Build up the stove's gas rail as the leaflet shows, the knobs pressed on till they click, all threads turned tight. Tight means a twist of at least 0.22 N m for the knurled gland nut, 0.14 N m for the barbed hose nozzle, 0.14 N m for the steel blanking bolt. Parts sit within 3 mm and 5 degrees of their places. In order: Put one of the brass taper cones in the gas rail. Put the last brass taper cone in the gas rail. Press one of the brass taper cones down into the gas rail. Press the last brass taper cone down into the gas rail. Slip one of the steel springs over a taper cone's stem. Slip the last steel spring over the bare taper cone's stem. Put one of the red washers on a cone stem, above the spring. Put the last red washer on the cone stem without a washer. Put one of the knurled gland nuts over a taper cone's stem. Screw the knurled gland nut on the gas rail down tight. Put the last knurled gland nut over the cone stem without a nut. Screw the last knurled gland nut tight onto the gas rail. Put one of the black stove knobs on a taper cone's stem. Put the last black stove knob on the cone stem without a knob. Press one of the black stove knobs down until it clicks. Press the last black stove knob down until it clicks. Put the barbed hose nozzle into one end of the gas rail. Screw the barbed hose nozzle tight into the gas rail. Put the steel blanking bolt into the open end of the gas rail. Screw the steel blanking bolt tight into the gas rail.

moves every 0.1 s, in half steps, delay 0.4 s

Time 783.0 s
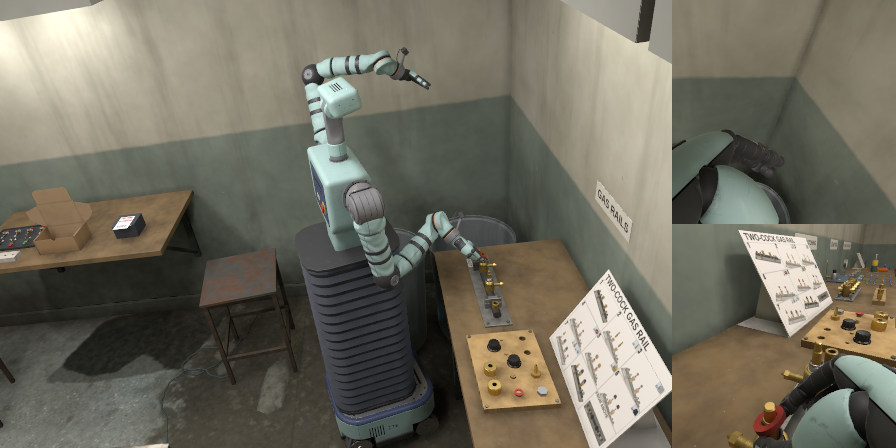C532 R589799644570572506509500400010t514524603i514555604m506538553e501788621 L564671756576553463480464409081t513510603i518411604m503411605e455650772

Rt500499500
Rm500500501
Rm500500501
hold
hold
R500484497e507500498
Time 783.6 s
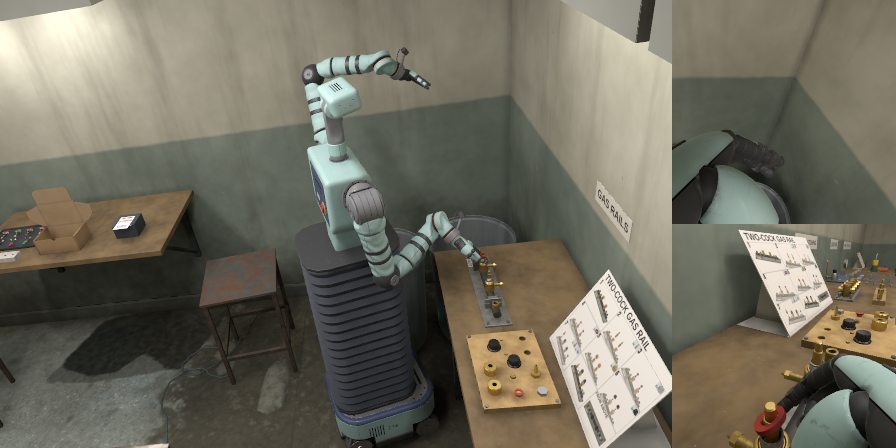C532 R589799644570572506509500400024t513514604i513565605m505537562e501788621 L564671756576553463480464409081t513510603i518411604m503411605e455650772

R500470497e509498502
R498464499
R497464500
R494474508
R489484514e505500507
R485492519e503500503
R485496519e501500506
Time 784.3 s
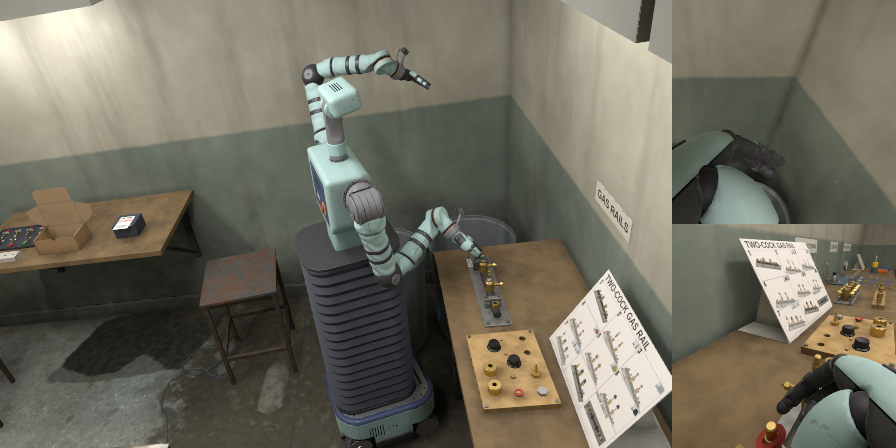C532 R589794644569572506509500400024t513514604i513565605m505537562e502788621 L564670756576553463480464409081t513510603i518411604m503411605e455649772

R489502514e502500501
R492508509e503500497
R495510503e501500496
R497510500
R498512499
